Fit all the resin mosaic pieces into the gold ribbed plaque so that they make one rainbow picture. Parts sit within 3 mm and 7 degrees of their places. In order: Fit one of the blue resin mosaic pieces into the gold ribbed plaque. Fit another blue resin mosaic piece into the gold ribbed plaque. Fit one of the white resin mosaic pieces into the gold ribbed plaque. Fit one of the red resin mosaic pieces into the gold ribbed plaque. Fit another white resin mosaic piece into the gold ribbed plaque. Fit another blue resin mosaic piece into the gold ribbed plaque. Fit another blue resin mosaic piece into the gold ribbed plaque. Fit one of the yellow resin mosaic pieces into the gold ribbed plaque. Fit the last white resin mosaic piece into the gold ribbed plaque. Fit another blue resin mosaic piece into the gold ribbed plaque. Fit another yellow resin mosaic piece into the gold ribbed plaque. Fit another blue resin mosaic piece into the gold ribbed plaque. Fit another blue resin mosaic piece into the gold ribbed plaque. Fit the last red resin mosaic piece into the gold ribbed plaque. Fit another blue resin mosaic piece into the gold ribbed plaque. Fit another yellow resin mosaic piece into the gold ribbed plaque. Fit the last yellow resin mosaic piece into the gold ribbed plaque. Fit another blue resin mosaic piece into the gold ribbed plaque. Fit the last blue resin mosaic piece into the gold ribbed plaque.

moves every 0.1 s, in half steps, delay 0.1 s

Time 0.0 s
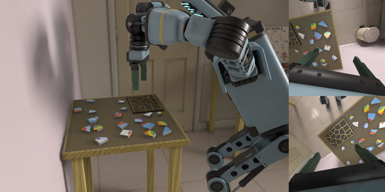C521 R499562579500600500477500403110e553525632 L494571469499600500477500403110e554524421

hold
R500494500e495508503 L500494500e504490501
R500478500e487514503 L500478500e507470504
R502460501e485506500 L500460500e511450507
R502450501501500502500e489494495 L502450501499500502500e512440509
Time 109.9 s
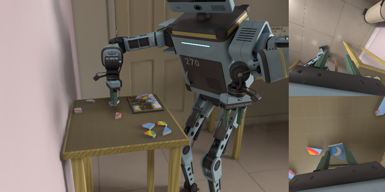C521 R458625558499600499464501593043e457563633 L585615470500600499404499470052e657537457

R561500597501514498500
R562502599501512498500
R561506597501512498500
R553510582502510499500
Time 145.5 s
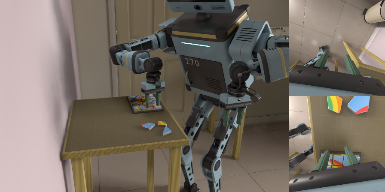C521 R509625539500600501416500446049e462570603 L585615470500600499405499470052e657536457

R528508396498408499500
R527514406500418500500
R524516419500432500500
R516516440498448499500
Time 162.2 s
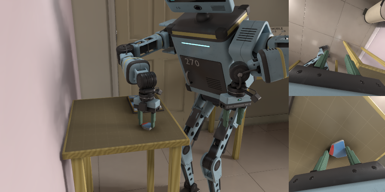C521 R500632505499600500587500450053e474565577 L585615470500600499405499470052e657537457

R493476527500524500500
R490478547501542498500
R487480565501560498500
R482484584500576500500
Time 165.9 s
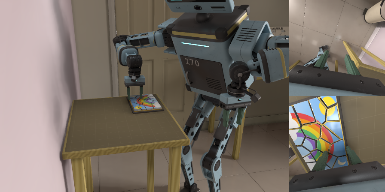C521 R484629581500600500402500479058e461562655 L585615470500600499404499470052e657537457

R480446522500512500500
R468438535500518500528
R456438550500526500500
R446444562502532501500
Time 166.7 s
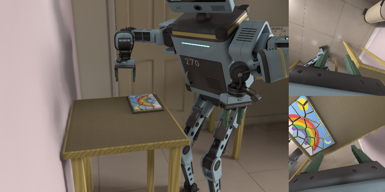C521 R468607600500600500401500513090e473551678 L585615470500600499404499470052e657537457

R489496511
hold
hold
R500500500
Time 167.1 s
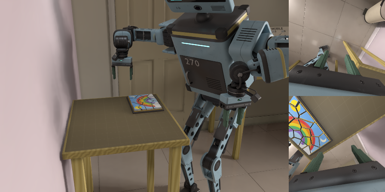C521 R466606602500600500401500517090e474550679 L585615470500600499405499470052e657537457

hold
hold
hold
hold
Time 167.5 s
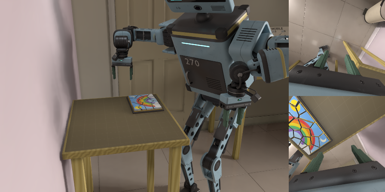C521 R466606602500600500401500517090e474550679 L585615470500600499404499470052e657537457

hold
hold
hold
hold
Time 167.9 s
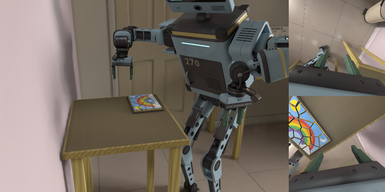C521 R466606602500600500401500517090e474550679 L585615470500600499404499470052e657537457

done
